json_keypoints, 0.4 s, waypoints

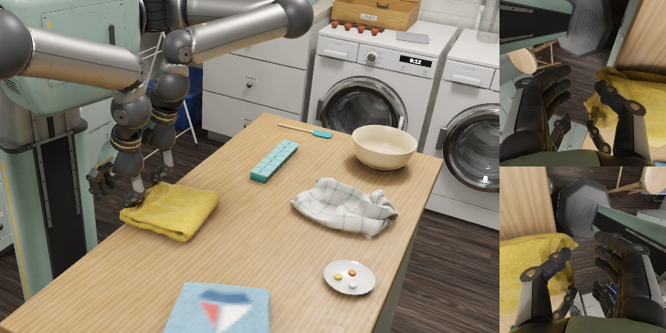R 283 -59 53, -29 -1 -96, -91 -32 27, 34, tips 0 -27 145, 23 25 147, 0 25 147, -23 25 147. L 249 50 53, -23 -16 -96, 91 30 -27, 35, tips 0 27 145, 23 -25 146, 0 -25 146, -23 -25 147. Base. Camera 1120 -639 708, -55 67 -50, 75 65 6
{"right": {"points": [317.6, -57.5, 167.6, 307.9, -50.3, 45.1, 258.7, -67.9, 60.1], "thumb": [0.0, -26.8, 145.1], "index": [23.0, 25.2, 146.6], "middle": [0.0, 25.3, 146.9], "ring": [-23.0, 25.1, 146.6]}, "left": {"points": [276.8, 68.9, 167.6, 273.8, 57.9, 45.1, 223.8, 41.4, 60.0], "thumb": [0.0, 26.9, 144.8], "index": [23.0, -25.3, 146.4], "middle": [0.0, -25.5, 146.3], "ring": [-23.0, -25.4, 146.6]}, "base": [0.0, 0.0, 0.000]}

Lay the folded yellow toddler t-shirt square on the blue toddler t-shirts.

{"right": {"points": [321.4, -56.7, 197.8, 314.2, -48.6, 74.7, 260.2, -67.9, 91.0], "thumb": [0.0, -30.1, 145.1], "index": [23.0, 27.4, 146.6], "middle": [0.0, 26.9, 146.9], "ring": [-23.0, 28.3, 146.6]}, "left": {"points": [281.0, 70.7, 197.6, 280.5, 60.5, 74.3, 225.7, 42.4, 90.7], "thumb": [0.0, 29.4, 144.8], "index": [23.0, -28.2, 146.4], "middle": [0.0, -27.0, 146.3], "ring": [-23.0, -26.9, 146.5]}}
